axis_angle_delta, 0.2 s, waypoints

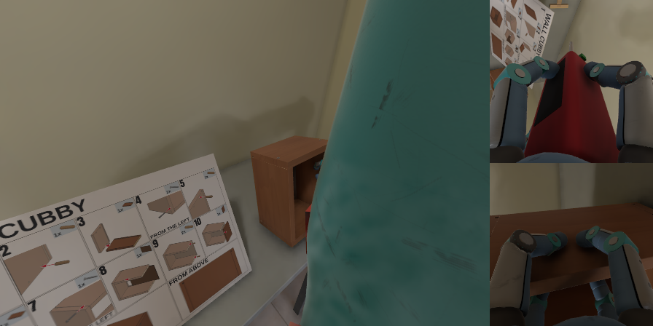R 142 -552 166, 81 -35 -48, -3 78 -62, 19, tips 0 -15 122, 15 0 123, 0 18 123, -18 0 122. L 442 170 565, 38 -44 -81, 76 65 0, 35, tips 0 24 122, 24 0 123, 0 -24 122, -24 0 122. Base. Head -60 32. Camera 121 -78 456, 43 -73 -53, -86 -51 0

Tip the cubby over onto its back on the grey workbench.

right position: 3.2 -1.6 1.0; rotation: 0.39 0.92 -0.03 12.0; gripper: 0.4; thumb: 0.0 2.4 -1.7; index: -3.5 0.1 -2.9; middle: 0.0 -3.7 -2.9; ring: 3.5 0.1 -2.6
left position: 0.0 0.1 0.0; rotation: 0.99 0.14 -0.04 0.7; gripper: 2.1; thumb: 0.0 -2.8 -1.7; index: -3.9 0.2 -2.7; middle: -0.1 3.7 -2.5; ring: 3.7 0.2 -2.5
base: -0.1 0.0 0.0
head: 0.6 -0.2
